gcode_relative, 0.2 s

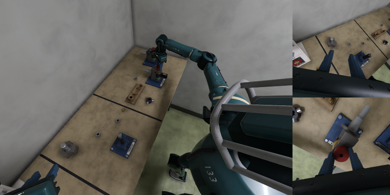R 423 -610 157, 0 0 -100, 64 -77 0, 37. L 587 202 366, 46 -54 -71, -76 -64 -1, 40. Base. Camera 287 171 819, 17 -58 -80, -96 -30 0

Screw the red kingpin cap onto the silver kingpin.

T1 G91 G1 X0.0 Y0.0 Z0.0 A0.0 B0.0 C-23.0 S0.4
